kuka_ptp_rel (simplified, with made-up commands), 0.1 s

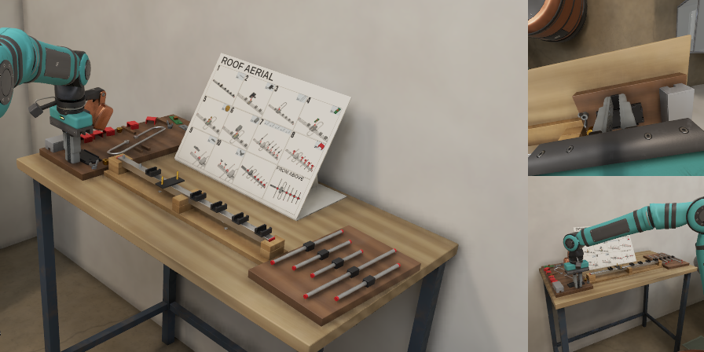R joints -79 11 98 0 71 40, 197 683 33, 0 0 -100, -63 78 0, 13. Camera 337 -895 731, 19 89 -42, 98 -18 8

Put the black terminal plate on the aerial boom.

PTP_REL {A1 0.07, A2 -0.32, A3 -0.83, A4 0.00, A5 1.14, A6 -0.07}
GRIP(0.0)
